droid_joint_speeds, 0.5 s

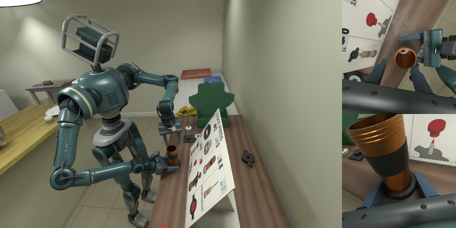R joints 18 47 -57 104 -144 13 6, 456 -98 16, 61 66 -44, 74 -68 0, 67. L joints 82 1 -88 76 -100 88 12, 462 -78 150, 5 -2 -100, -89 -45 -4, 55. Torso joints 489. Base. Camera 771 -648 698, -40 77 -50, 91 39 -13

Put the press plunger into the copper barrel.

[0.00, 0.00, 0.00, 0.00, 0.00, -0.01, 0.00, 0.48, 0.15, 0.94, -0.11, 1.09, -0.27, -0.29, -1.18, 0.65, 0.000, 0.000, 0.000, 0.000]
